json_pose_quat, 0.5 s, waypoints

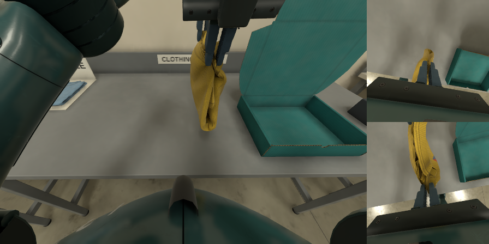R 356 -56 301, 40 -2 -92, 1 -100 2, 9. L 531 -54 299, 12 0 -99, 1 -100 0, 6. Base. Head 0 45. Camera 111 0 380, 71 0 -71, 0 -100 0
{"right": {"position": [0.356, -0.056, 0.301], "rotation": [0.011, 0.979, 0.007, 0.206], "gripper": 0.009}, "left": {"position": [0.531, -0.054, 0.299], "rotation": [0.001, -0.998, -0.004, -0.062], "gripper": 0.006}, "base": [0.000, 0.000, 0.000], "head": [-0.001, 0.787]}

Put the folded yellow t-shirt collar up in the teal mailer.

{"left": {"rotation": [0.001, -0.998, -0.004, -0.063], "gripper": 0.004}, "base": [0.000, -0.090, 0.000]}
